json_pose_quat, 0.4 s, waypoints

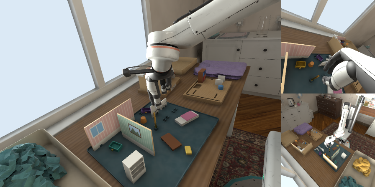R 581 95 142, -2 -2 -100, 69 -72 0, 16, tips 21 48 176, 34 85 178, 9 86 178, -14 57 94, -30 55 84. Base. Camera 267 529 486, 60 -65 -47, -78 -61 -14
{"arm": {"position": [0.581, 0.095, 0.142], "rotation": [0.005, 0.927, 0.374, -0.012], "gripper": 0.016, "thumb": [0.021, 0.048, 0.176], "index": [0.034, 0.085, 0.178], "middle": [0.009, 0.086, 0.178], "ring": [-0.014, 0.057, 0.094], "little": [-0.030, 0.055, 0.084]}, "base": [0.000, 0.000, 0.000]}

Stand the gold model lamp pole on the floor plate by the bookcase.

{"arm": {"position": [0.588, 0.116, 0.142], "rotation": [-0.001, 0.924, 0.382, -0.006], "thumb": [0.021, 0.047, 0.176], "ring": [-0.014, 0.058, 0.094]}}
